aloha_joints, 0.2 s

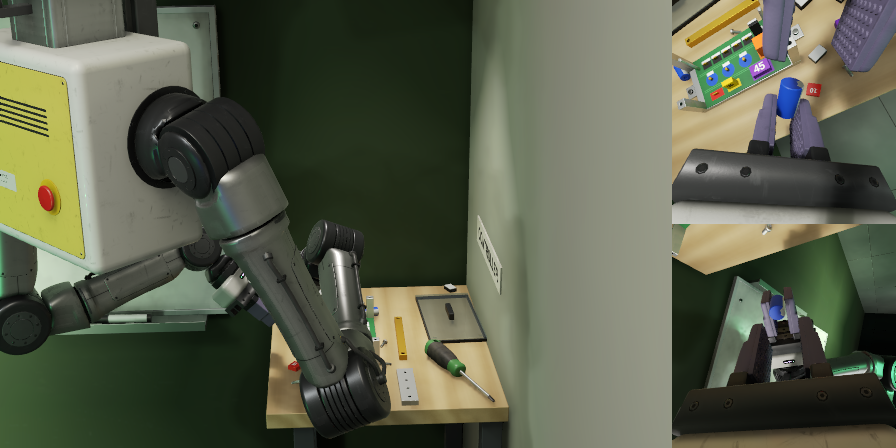R joints 14 21 -41 115 52 -73 -65, 377 4 142, 6 70 -71, -90 -28 -35, 30. L joints -9 7 -17 116 33 -66 113, 389 57 90, 43 -62 -66, -90 -24 -36, 17. Torso joints 512. Base. Camera -758 -1237 884, 67 66 -34, 70 -72 -2
[-0.157, 0.120, -0.304, 2.027, 0.579, -1.145, 1.965, 0.18, 0.250, 0.359, -0.722, 2.005, 0.913, -1.278, -1.134, 0.32, 0.512, 0.000, 0.000, 0.000]

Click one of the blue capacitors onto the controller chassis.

[-0.199, 0.106, -0.295, 2.042, 0.607, -1.092, 1.959, 0.12, 0.253, 0.359, -0.722, 2.003, 0.917, -1.280, -1.135, 0.32, 0.512, 0.000, 0.000, 0.000]
